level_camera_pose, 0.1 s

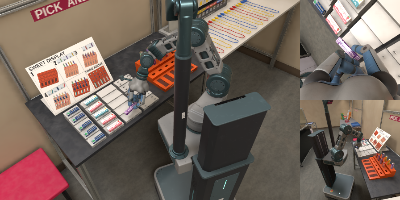R -147 951 904, -34 88 -34, 62 48 63, 0, tips 0 23 127, 20 0 162, 0 -18 94, -16 0 157. Base. Camera 1875, -4 71 70, 100 6 0
R463738476466588466562548563000t500500500i500500500m500500500r500500500 B500500500

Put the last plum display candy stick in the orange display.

R464737477466588467561547564000t500505494i489500495m500495500r513500493
